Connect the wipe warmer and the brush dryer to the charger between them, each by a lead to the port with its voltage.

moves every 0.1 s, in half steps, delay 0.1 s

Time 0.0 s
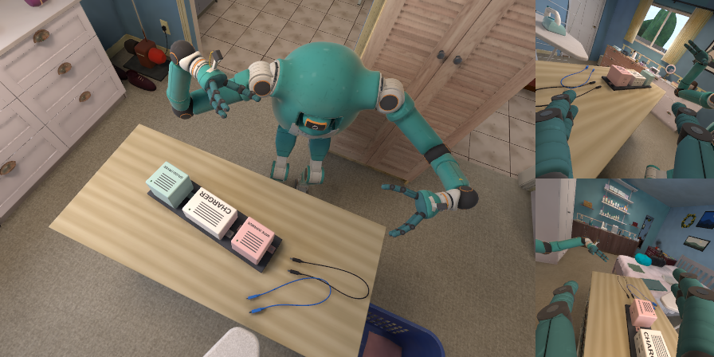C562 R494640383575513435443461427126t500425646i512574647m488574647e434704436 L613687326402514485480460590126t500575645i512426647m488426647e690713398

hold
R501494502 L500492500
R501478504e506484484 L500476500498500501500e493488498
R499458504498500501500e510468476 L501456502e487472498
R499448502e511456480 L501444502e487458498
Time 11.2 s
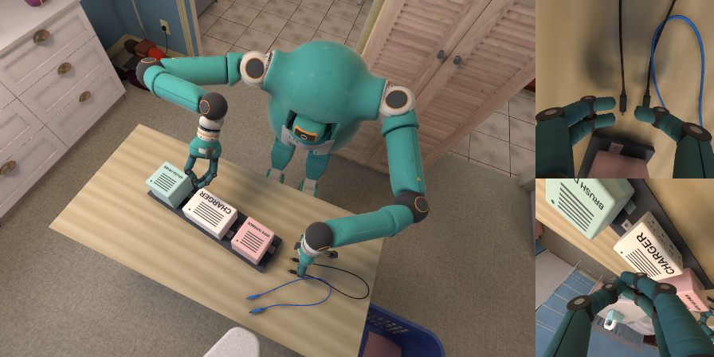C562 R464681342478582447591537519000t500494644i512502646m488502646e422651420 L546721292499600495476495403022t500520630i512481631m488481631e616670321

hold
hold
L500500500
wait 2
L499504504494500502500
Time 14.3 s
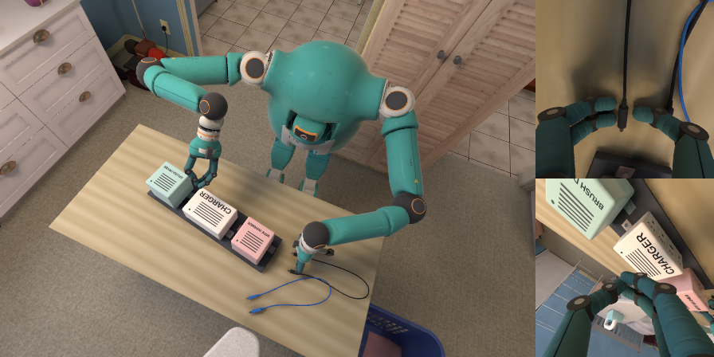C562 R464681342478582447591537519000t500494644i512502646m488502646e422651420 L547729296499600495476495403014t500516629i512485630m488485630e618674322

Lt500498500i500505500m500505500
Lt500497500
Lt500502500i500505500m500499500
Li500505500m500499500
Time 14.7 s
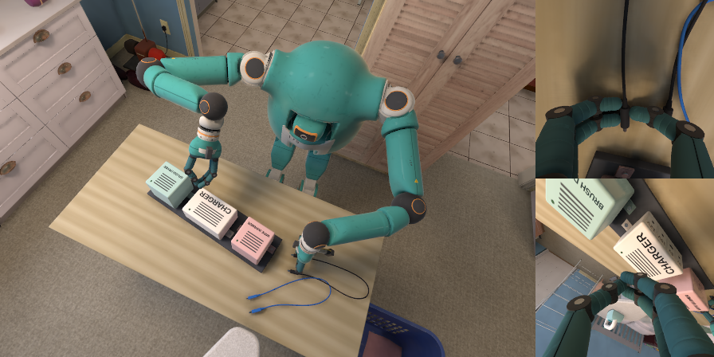C562 R464681342478582447591537519000t500494644i512502646m488502646e422651420 L547729296498600495476495403008t500514630i512489630m488488631e618674322

L500500500t500499499i500501500m500502500
Lt500494497i500501498m500504498
Li500500499
Lt500496498m500503499
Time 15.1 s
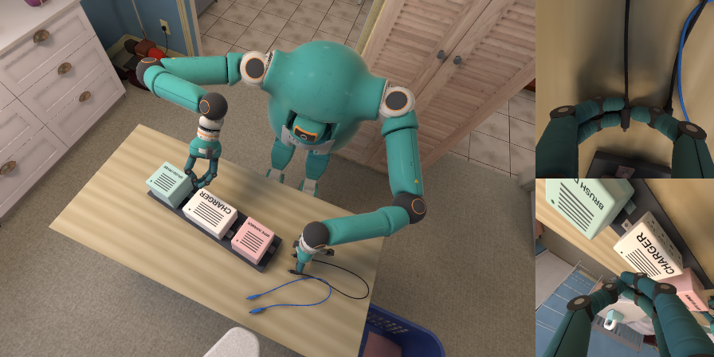C562 R464681342478582447591537519000t500494644i512502646m488502646e422651420 L547729296498600495476495403007t500514629i512491630m488489630e618674322

Lt500496499i500502499m500503499
Lt500496498i500503498m500504498
hold
Lt500495498i500504498m500506498
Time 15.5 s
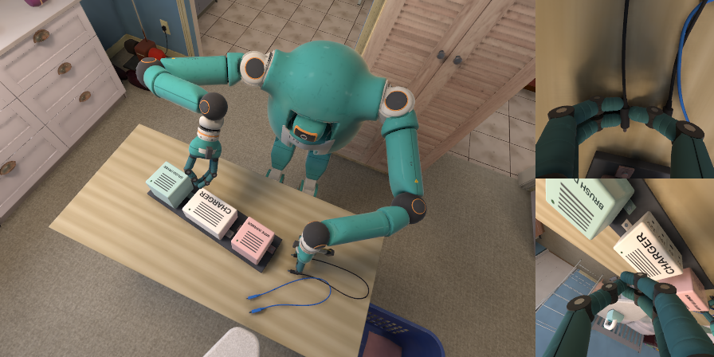C562 R464681342478582447591537519000t500494644i512502646m488502646e422651420 L547729296498600495476495403006t500513629i512490630m488489630e618674322

R498502501 L500498500t500495497
R492504502501500496500 L501488502
R482510503500502492500 L500474506t500494497i500505498m500506497
R466516506501502483500 L496460522498498501500
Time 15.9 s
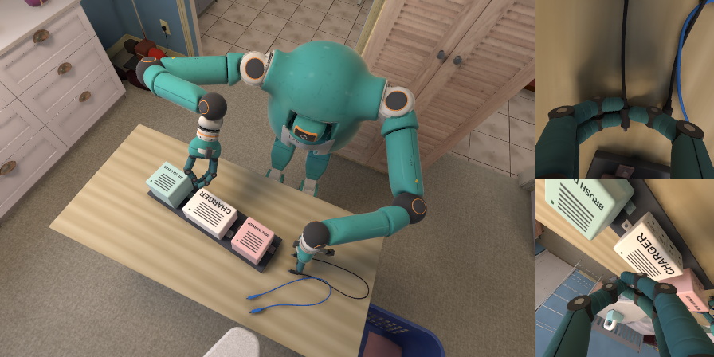C562 R463682342479583447592535519000t500494644i512502646m488502646e422651424 L547727297498600495476495403006t500513629i512491630m488489631e619673322

R455522510503504474500 L493450538499496502500
R451528511503506468500 L487446560497490511500t500493497
R452532508502506466500 L484448578498482520500
R463536501501504468500 L479454588497478524500t500493496i500506497m500507496
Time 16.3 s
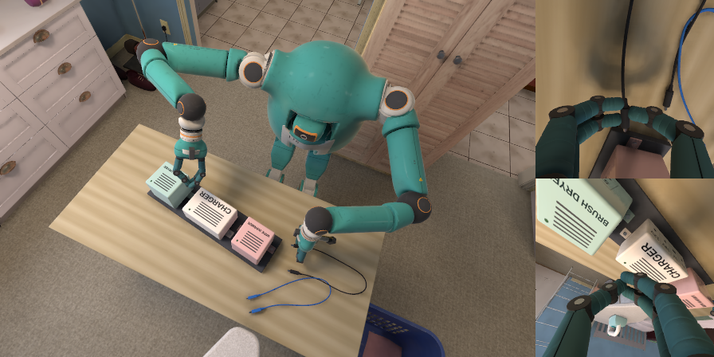C562 R453687344495586450597516516000t500494644i512502646m488502646e422641441 L545716307493599493482492402005t500512629i512491630m488489631e622671322

R477540494501504475500 L472460592497476526500t500492496
R493534490502502485500 L464468596500474527500
R507522489 L460474596502476529500
R508510493 L456478595506476527500
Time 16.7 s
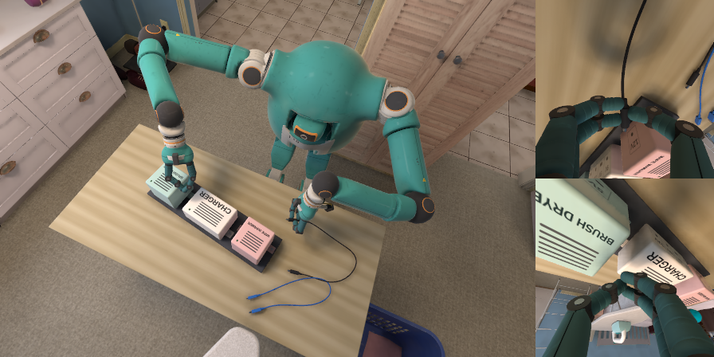C562 R450695343507587450599500514000t500494644i512502646m488502646e422643442 L538708327475596488502488401005t500512629i512491630m488489631e622675323

L453482592511476524500
L446486590518478519500
L441488583524480516500
L443492574530484510500
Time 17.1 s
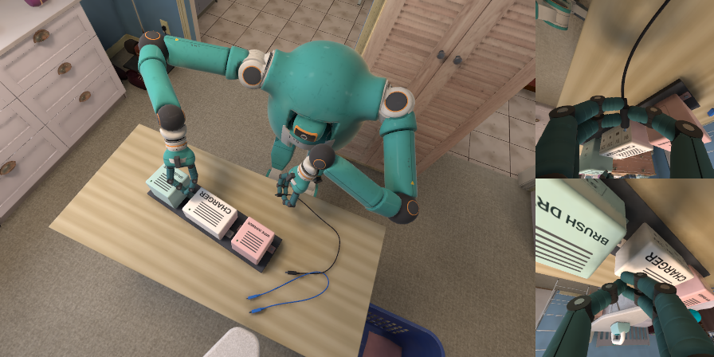C562 R451696343507587450599500514000t500494644i512502646m488502646e422644442 L526705347461592492520500402005t500512629i512491630m488489631e610681324

L444494565533486507500
R502500499 L445498559535488504500
L445498552536488502500
L442500549537490499500
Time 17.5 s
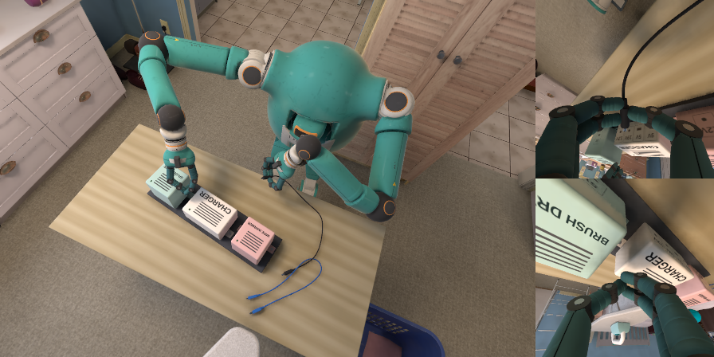C562 R451696342507587450599500514000t500494644i512502646m488502646e422644442 L514704362457590510530524408005t500512629i512491630m488489631e597686329

L441502547535490498500
L440504543535490498500
L439504539535492498500
L436506538537492497500
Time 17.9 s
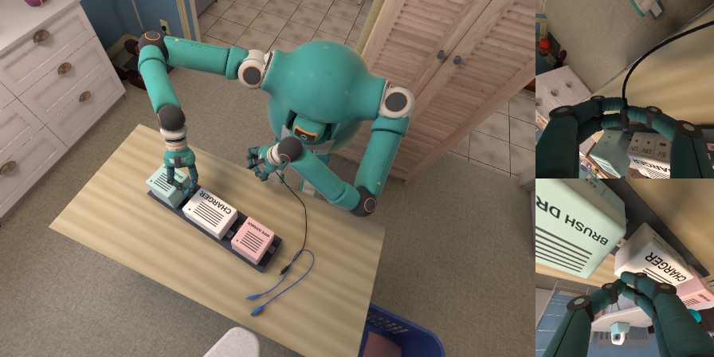C562 R451696342507587450599500514000t500494644i512502646m488502646e422644442 L501704372458585530537547420005t500512629i512491630m488489631e587691335

L433506535534492496500
L430508532528494496500
L431506527518496499500
L446506521508496500500
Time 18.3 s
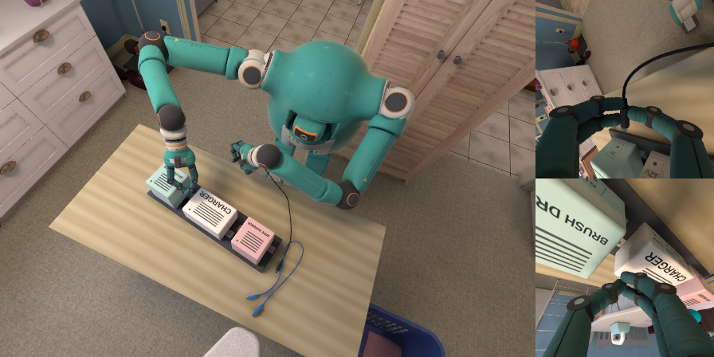C562 R451696342507587450599500514000t500494644i512502646m488502646e422644442 L486706380459578548543563435005t500512629i512491630m488489631e575693342

L464504513502498499500
R500500500 L483502505
hold
hold
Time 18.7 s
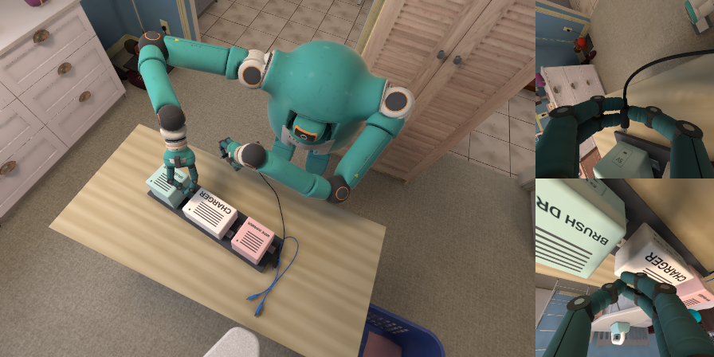C562 R451696342507587450599500514000t500494644i512502646m488502646e422644442 L480706382458577549544564437005t500512629i512491630m488489631e571691344

hold
hold
L501500510
L500500521
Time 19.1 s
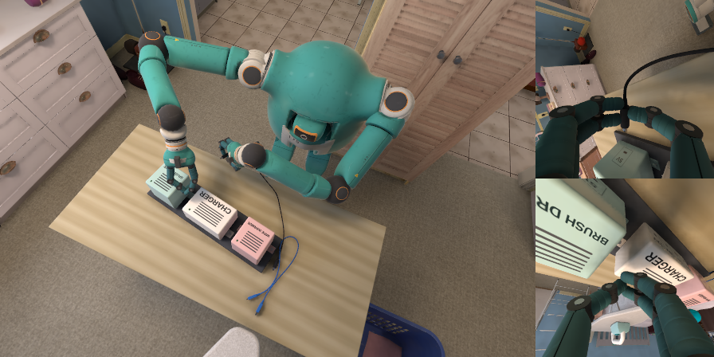C562 R451696342507587450599500514000t500494644i512502646m488502646e422644442 L480706382458577549544564437005t500512629i512491630m488489631e572691344

L498500536
L497498547
L497498553
L499500551
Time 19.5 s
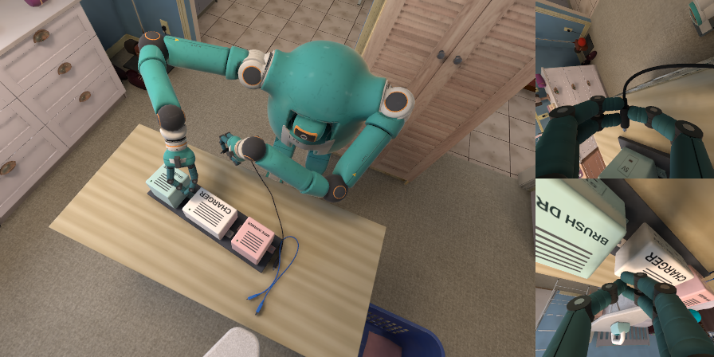C562 R451696342507587450599500514000t500494644i512502646m488502646e422644442 L479706391458577549544564437005t500512629i512491630m488489631e569692347

L499500552
L499498551
L497498551
L497500551
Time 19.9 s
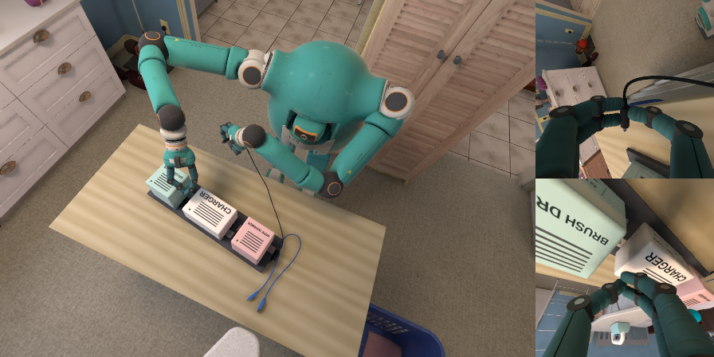C562 R451696342507587450599500514000t500494644i512502646m488502646e422644442 L479706402458577549544564437005t500512629i512491630m488489631e566693350

L499500552
L499500551
L498500540
L500500527
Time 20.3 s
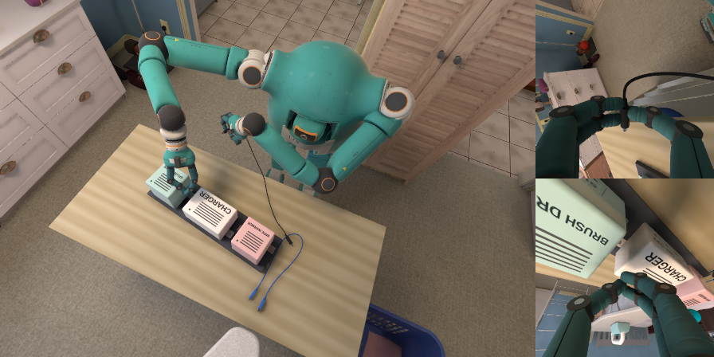C562 R451696342507587450599500514000t500494644i512502646m488502646e422644442 L479706413458577549544564436005t500512629i512491630m488489631e562694354

L500498513
hold
hold
hold
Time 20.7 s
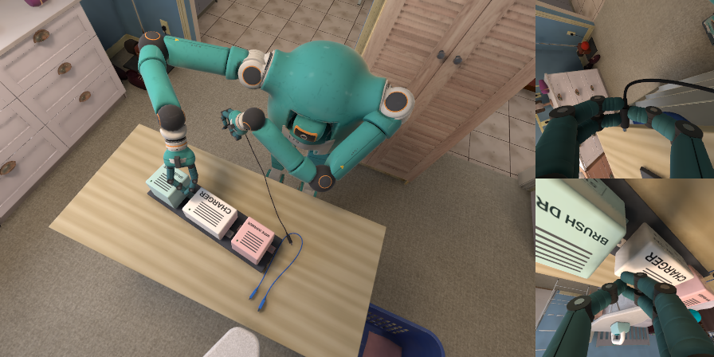C562 R451696342507587450599500514000t500494644i512502646m488502646e422644442 L479706416458577549544564436005t500512629i512491630m488489631e562694355

L492500509502502499500
L483500520502504499500
L473500533502506499500
L466500546504508499500
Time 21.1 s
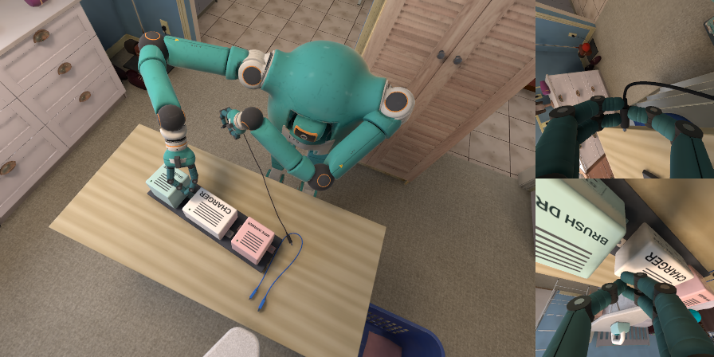C562 R451696342507587450599500514000t500494644i512502646m488502646e422644442 L476706418460576550542564436005t500512629i512491630m488489631e558692358

L461502551504510499500
L459502550504510499500e461474537
L460502541504508499500
L466502525504504499500
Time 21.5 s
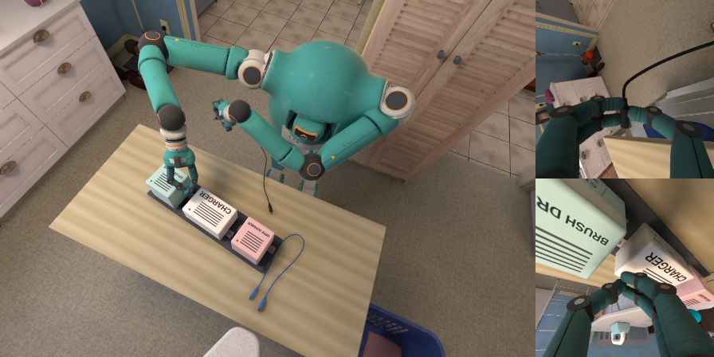C562 R451696342507587450599500514000t500494644i512502646m488502646e422644442 L468706429464575555539566435005t500512629i512491630m488489631e550687367

L488504487501496498500
L508506450498488499500
L518508428496482499500
L520510427496482501500
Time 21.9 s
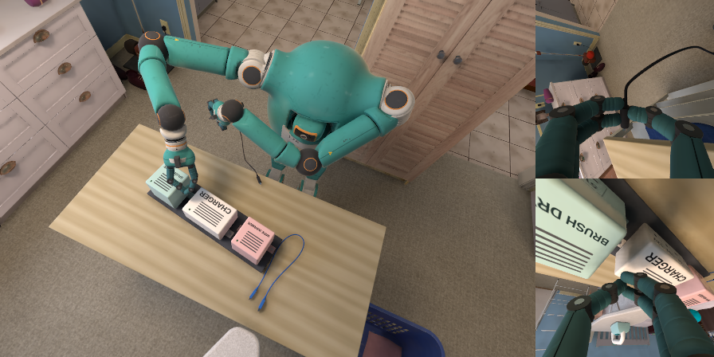C562 R451696342507587450599500514000t500494644i512502646m488502646e422644442 L466707424463576553542565437005t500512629i512491630m488489631e553688363

L520510429498484501500
L519510432498484499500
L518508430498482499500
L518508430498482501500
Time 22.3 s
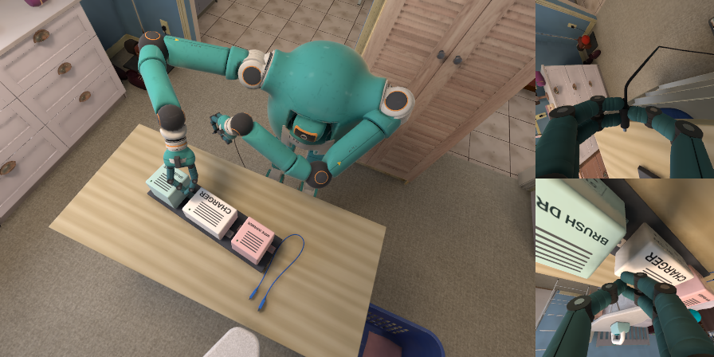C562 R451696342507587450599500514000t500494644i512502646m488502646e422644442 L470709409456577546550564442004t500512629i512491630m488489631e561691354

L520508429498484501500
L519508432498484501500
L517510432498484501500
L515510431498484501500
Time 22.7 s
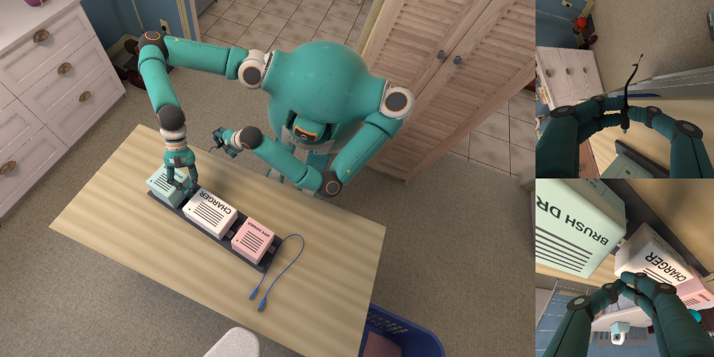C562 R451696342507587450599500514000t500494644i512502646m488502646e422644442 L474711393450577539557563448004t500512629i512491630m488489631e570694347

L513510431498486501500
L509510433499488502500
L503512434501490502500
L498514438500490500500
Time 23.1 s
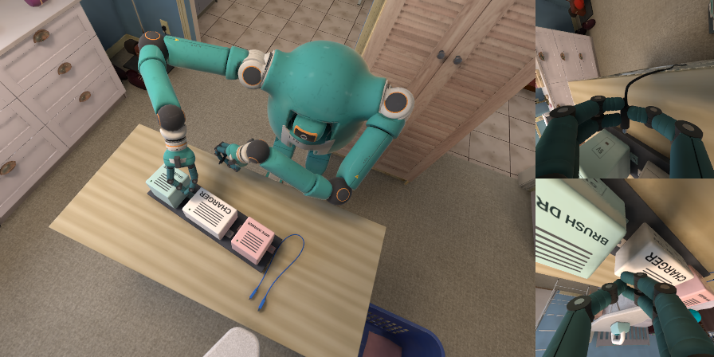C562 R451696342507587450599500514000t500494644i512502646m488502646e422644442 L476713378445577534561564453004t500512629i512491630m488489631e576695343

L488514441
L481516445
L478516448
L478512454
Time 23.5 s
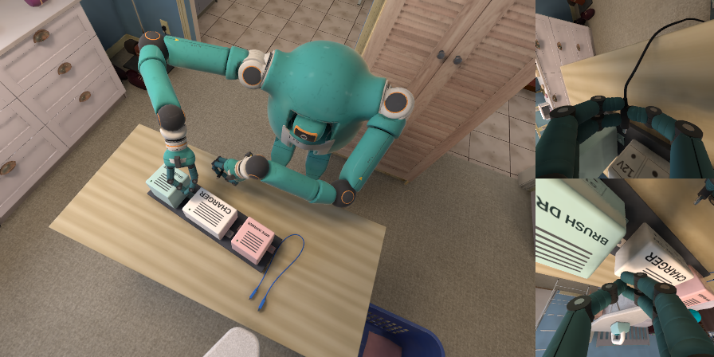C562 R451696342507587450599500514000t500494644i512502646m488502646e422644442 L473717365445577532563564455004t500512629i512491630m488489631e576694342

L481508464
L487504477
L494502487
L499500496499498502500
